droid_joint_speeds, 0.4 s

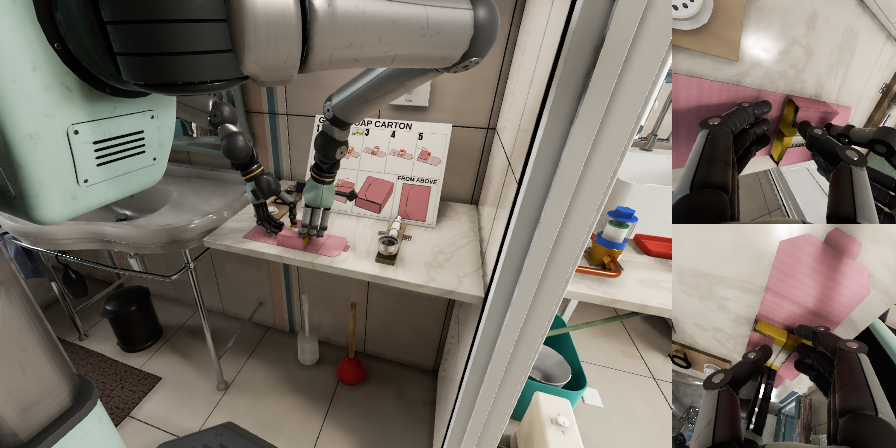R joints 93 38 -120 108 -46 -1 -57, 476 -118 906, 1 29 -96, -83 -54 -17, 26, tips 0 -23 145, 23 21 147, 0 21 146, -23 18 146. L joints 76 27 -103 103 -45 -17 -95, 483 -35 893, 14 -43 -89, 29 -84 45, 30, tips 0 25 145, 23 -23 147, 0 -23 147, -23 -23 147. Torso joints 827. Base. Camera -168 -498 1326, 79 37 -49, 43 -90 0

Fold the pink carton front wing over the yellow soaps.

[-0.02, 0.00, -0.01, -0.01, 0.01, -0.02, -0.01, 0.79, 0.000, 0.000, 0.000, 0.000, 0.000, 0.000, 0.000, 0.000, 0.000, 0.000, 0.003, 0.002, 0.00, 0.00, 0.00, 0.00, 0.00, 0.00, 0.00, 0.78, 0.000, 0.000, 0.000, 0.000, 0.000, 0.000, 0.000, 0.000, 0.000, 0.000, 0.000, 0.000, 0.000, 0.000, 0.000, 0.000]
